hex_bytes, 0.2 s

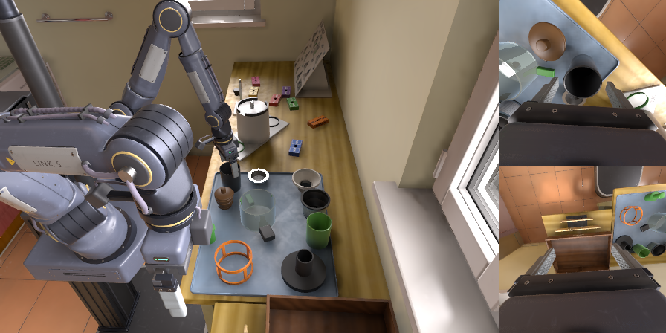R -111 431 282, 0 100 0, 7 0 100, 110. L -110 799 943, 7 100 4, -46 0 89, 92. Base. Camera 909, -3 65 76, 100 5 0

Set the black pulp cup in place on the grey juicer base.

8008008008008008000007FA7FD8FE80080080029E800800800
